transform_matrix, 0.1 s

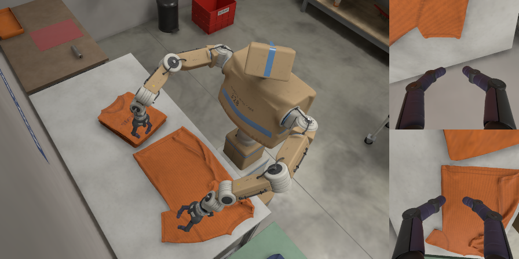R 531 -268 221, 4 1 -100, -100 0 -4, 30, tips 0 -24 146, 0 23 147. L 636 218 201, 53 -30 -80, 48 88 -1, 30, tips 0 23 146, 0 -23 147. Base. Camera 888 606 1558, -36 -45 -82, -80 60 3
right matrix: 0.005 -0.999 0.042 0.531 -1.000 -0.005 0.007 -0.268 -0.007 -0.042 -0.999 0.221; gripper: 0.030; thumb: 0.000 -0.024 0.146; index: 0.000 0.023 0.147
left matrix: -0.698 0.483 0.529 0.636 0.382 0.875 -0.296 0.218 -0.606 -0.005 -0.795 0.201; gripper: 0.030; thumb: 0.000 0.023 0.146; index: 0.000 -0.023 0.147
base: 0.000 0.000 0.000

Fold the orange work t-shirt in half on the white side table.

right matrix: 0.005 -0.999 0.051 0.539 -1.000 -0.005 0.005 -0.266 -0.005 -0.051 -0.999 0.225
left matrix: -0.666 0.499 0.555 0.647 0.386 0.867 -0.316 0.220 -0.639 0.004 -0.769 0.206; thumb: 0.000 0.024 0.146
